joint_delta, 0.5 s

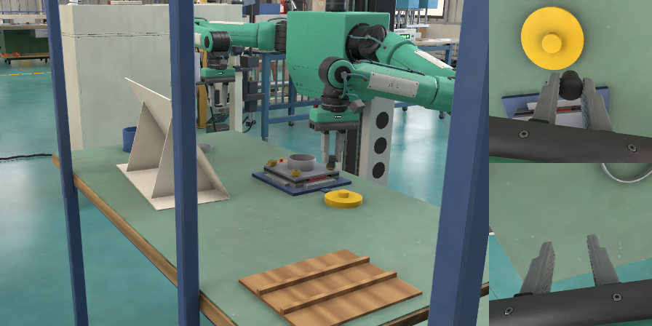R joints 93 43 -93 126 -89 87 1, 444 -139 922, 0 0 -100, 99 -12 0, 35. L joints 26 73 -18 104 78 -102 -87, 493 530 894, 0 0 -100, 96 -29 0, 23. Torso joints 570. Base. Camera 1370 1545 1262, -50 -82 -28, -85 52 1

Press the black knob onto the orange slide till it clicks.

L558471428599509484577477 B500500500
